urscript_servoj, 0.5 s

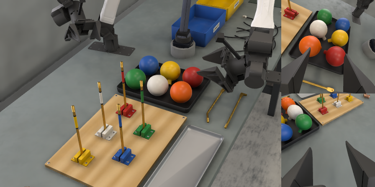R joints -64 -21 147 80 33 46, 234 -294 143, 65 58 -49, 73 -65 21, 75. L joints -5 -3 133 64 32 83, 272 150 137, -5 -85 -52, -99 -2 13, 75. Camera 1339 393 842, -73 -32 -60, -37 93 -4
servoj([-1.1238, -0.3672, 2.5615, 1.4001, 0.5819, 0.7997]) # right
rq_move(0) # right
servoj([-0.0857, -0.0609, 2.3128, 1.1185, 0.5644, 1.4566]) # left
rq_move(0) # left

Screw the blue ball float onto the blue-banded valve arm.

servoj([-0.0449, -0.0609, 2.2759, 1.1184, 0.5965, 1.3986]) # left
